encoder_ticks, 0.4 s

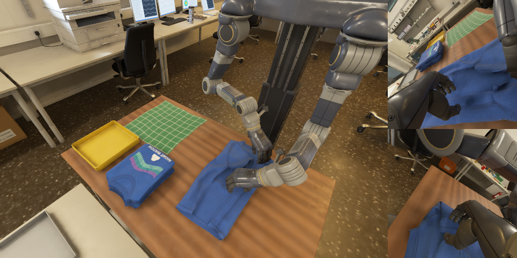R joints -89 -13 29 109 15 -61 -15, 224 81 853, 0 1 -100, 26 96 1, 34, tips 15 23 124, 21 71 125, 4 71 125, -12 72 122, -28 73 109. L joints 21 8 -23 90 41 -84 -72, 412 89 843, 1 -5 -100, -25 97 -5, 35, tips 14 -22 124, 21 -72 125, 4 -72 126, -13 -73 122, -28 -74 109. Torso joints 668. Base. Camera 834 195 1514, -57 -46 -68, -63 77 1
1038,1897,2373,3292,2223,1354,1878,34,15,23,124,21,71,125,4,71,125,-12,72,122,-28,73,109,2289,2138,1782,3068,2518,1088,1224,35,14,-22,124,21,-72,125,4,-72,126,-13,-73,122,-28,-74,109,668,0,0,2048

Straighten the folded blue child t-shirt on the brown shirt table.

1035,1915,2372,3250,2224,1363,1856,34,15,22,124,21,71,125,4,71,125,-12,72,122,-28,73,109,2289,2133,1782,3047,2518,1107,1207,35,15,-22,125,21,-71,125,4,-71,126,-13,-72,122,-28,-74,109,668,0,0,2048
